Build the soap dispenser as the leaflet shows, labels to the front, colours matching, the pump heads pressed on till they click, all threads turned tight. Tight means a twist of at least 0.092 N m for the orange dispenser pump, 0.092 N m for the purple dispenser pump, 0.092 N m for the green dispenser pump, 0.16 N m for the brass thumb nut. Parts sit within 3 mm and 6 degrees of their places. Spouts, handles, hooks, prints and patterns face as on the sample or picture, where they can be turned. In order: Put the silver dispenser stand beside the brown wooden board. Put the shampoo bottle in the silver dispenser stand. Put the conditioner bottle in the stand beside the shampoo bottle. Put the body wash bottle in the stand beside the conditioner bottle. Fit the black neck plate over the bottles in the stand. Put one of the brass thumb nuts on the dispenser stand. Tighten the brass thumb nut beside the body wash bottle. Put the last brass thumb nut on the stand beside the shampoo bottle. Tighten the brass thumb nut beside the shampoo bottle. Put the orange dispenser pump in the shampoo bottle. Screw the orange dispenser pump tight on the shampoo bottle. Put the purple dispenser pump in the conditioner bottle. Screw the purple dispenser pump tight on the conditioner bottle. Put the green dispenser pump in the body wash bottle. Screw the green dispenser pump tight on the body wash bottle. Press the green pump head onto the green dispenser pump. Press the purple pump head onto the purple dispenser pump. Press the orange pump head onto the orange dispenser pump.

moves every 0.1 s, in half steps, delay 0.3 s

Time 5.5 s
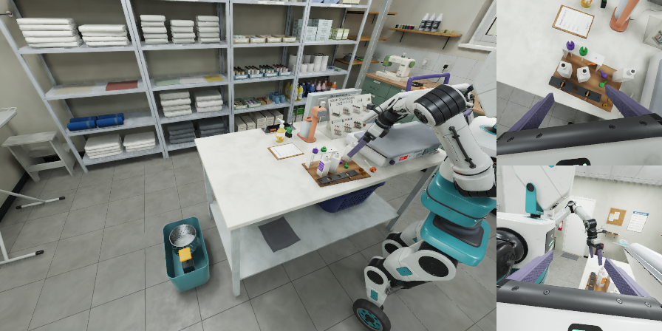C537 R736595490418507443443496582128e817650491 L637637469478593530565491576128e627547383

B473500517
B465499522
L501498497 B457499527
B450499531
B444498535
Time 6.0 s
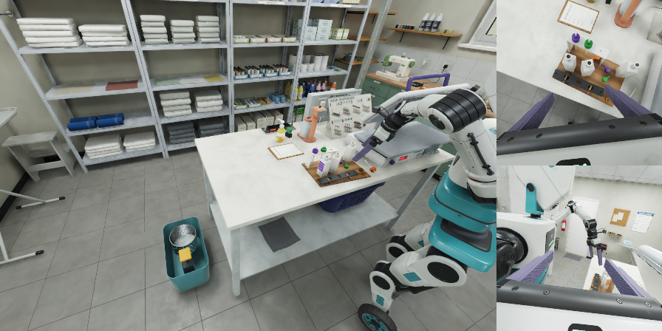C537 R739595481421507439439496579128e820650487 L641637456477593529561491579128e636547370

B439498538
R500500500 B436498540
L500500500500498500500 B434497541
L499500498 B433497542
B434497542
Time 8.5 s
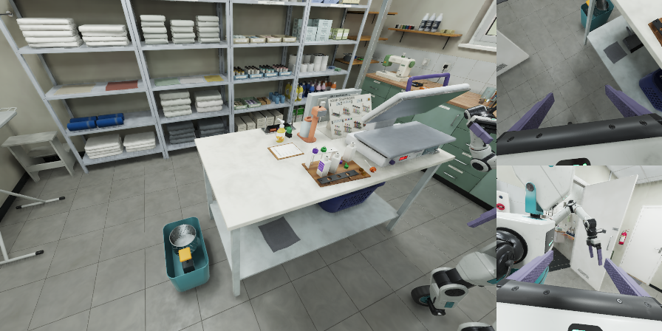C537 R739595414478507403403496522128e799650469 L680637332464593507496491600128e731547261

R500500500500500500500 B537502564
B532502557
B527501547
B520501535
B513500522
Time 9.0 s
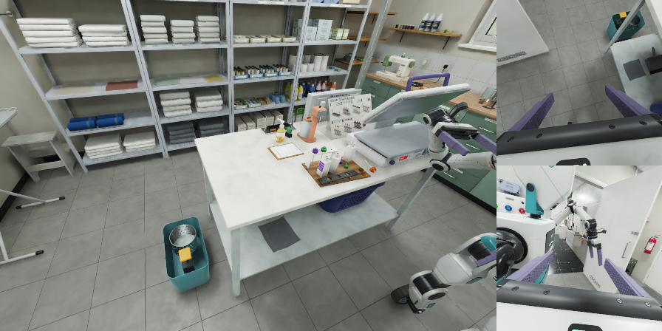C537 R700595394506507400400496494128e746650465 L666637299463593497469491595128e734547246

R504500503 L501498502 B505500509
L500498504 B502500501
B505500498
R498500501 B510500498
B515500498
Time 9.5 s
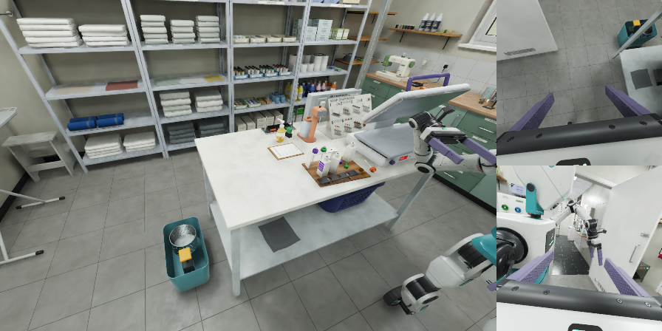C537 R693595389511507401401496489128e731650461 L664637292463593495464491593128e735547242

L499502498 B520500498
B524500498
B528500497
B532500496
B535500495
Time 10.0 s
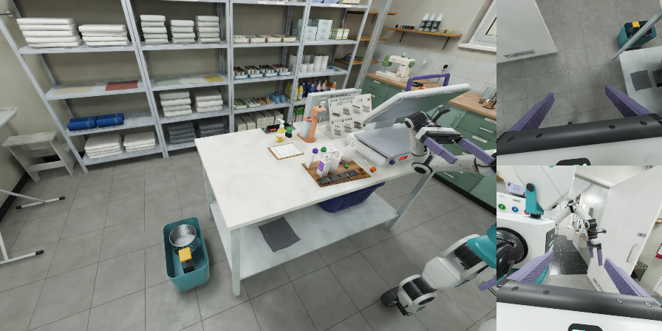C537 R684595387510507401401496490128e723650459 L653637291463593495465491593128e725547241

B539500495
B543499494
B546499494
B549500494
B552500493
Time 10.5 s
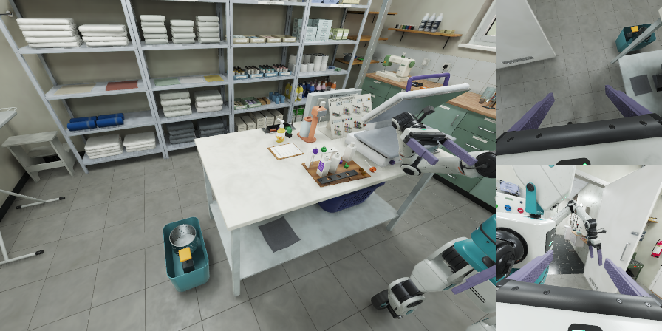C537 R666595384508507401400495492128e705650455 L634637288463593496466491594128e703547237

B556500493
B559500492
B561499492
B563499492
B565499492
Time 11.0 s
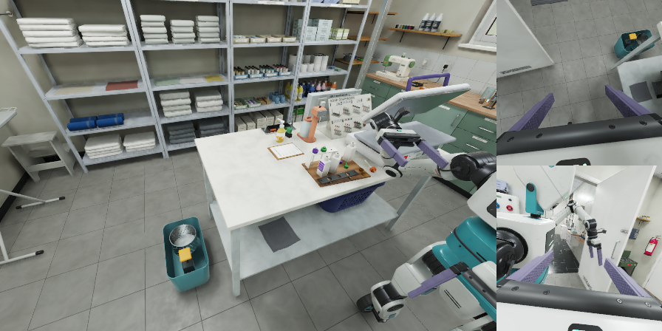C537 R637595381505507400400496494128e679650450 L603637286463593497469491595128e671547232

B567500491
B569500491
B570499491
B571499491
B572499490
